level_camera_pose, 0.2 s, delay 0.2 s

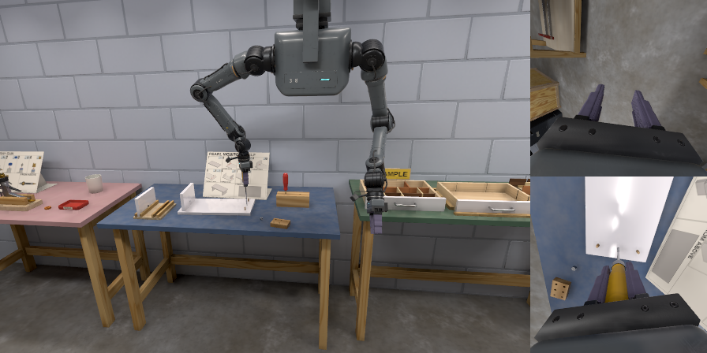R -133 581 1645, 1 100 0, -23 0 97, 27. L 424 616 1096, -7 86 -50, 9 50 86, 50. Base. Camera 748, -1 32 95, 100 4 0
R467645661501600500477500597027 L606654524493586450509550586050 B500500500

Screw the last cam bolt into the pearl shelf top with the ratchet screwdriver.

R467646661500600501550499587000
